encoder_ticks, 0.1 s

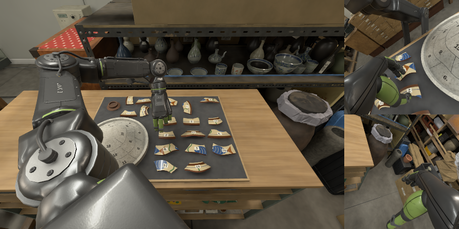R joints 47 93 -5 129 95 -92 39, 333 -353 363, 0 0 -100, 100 0 0, 96, tips 15 -12 123, 21 106 124, 4 106 125, -13 107 122, -28 104 102. L joints 97 80 -111 97 122 -88 -113, 325 393 111, 3 3 -100, 58 81 4, 47, tips 15 -16 124, 24 -77 125, 7 -78 125, -10 -40 66, -21 -39 60. Torso joints 421. Base. Head 46 46. Camera 78 58 592, 49 50 -72, 71 -70 0
2579,3107,1993,3517,3133,1003,2490,96,15,-12,123,21,106,124,4,106,125,-13,107,122,-28,104,102,3152,2959,788,3157,3438,1043,759,47,15,-16,124,24,-77,125,7,-78,125,-10,-40,66,-21,-39,60,421,0,0,2048,2566,2570

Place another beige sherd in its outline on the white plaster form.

2581,3110,1989,3517,3136,1007,2489,96,15,-12,123,21,106,124,4,106,125,-13,107,122,-28,104,102,3148,2860,751,3093,3461,1034,668,47,15,-16,124,24,-77,125,7,-78,125,-10,-40,66,-21,-39,60,422,0,0,2048,2565,2570
